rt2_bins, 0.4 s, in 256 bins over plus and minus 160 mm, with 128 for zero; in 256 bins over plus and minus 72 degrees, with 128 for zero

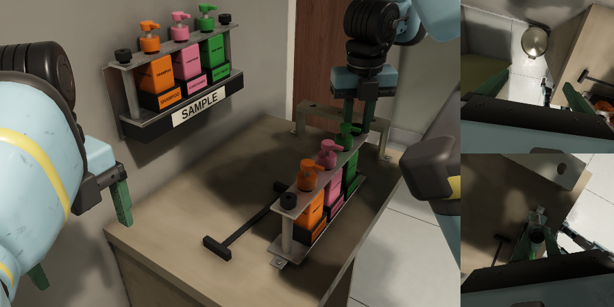R 389 -214 928, 0 0 -100, -81 -59 0, 26. L 517 322 978, 0 0 -100, 0 -100 0, 110. Base. Camera 162 465 1309, 54 -65 -54, -79 -61 -6

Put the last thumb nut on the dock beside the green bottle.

0 128 128 128 128 128 128 167 128 128 128 128 128 128 0 128 128 128
